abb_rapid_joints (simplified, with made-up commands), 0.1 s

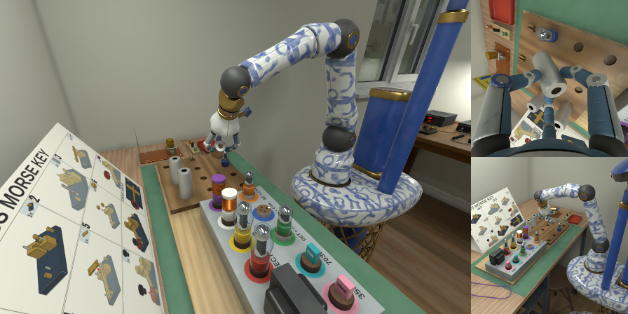R joints -18 16 -17 100 -28 69 -67, 493 -98 155, 0 -51 -86, 18 85 -50, 38, tips 0 -23 144, 26 13 146, -26 13 145. Torso joints 577. Base. Camera 704 531 434, -36 -83 -44, -92 39 1
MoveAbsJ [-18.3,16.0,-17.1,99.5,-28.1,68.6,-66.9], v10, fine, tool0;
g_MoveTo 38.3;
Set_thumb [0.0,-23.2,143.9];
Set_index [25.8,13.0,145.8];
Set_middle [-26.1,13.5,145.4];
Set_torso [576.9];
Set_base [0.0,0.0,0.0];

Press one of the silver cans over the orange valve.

MoveAbsJ [-14.6,12.3,-16.4,97.0,-17.9,69.8,-71.1], v200, fine, tool0;
g_MoveTo 23.3;
Set_thumb [0.0,-15.4,140.9];
Set_index [1.5,5.6,135.3];
Set_middle [-2.6,6.5,135.4];
Set_base [0.1,0.1,0.0];
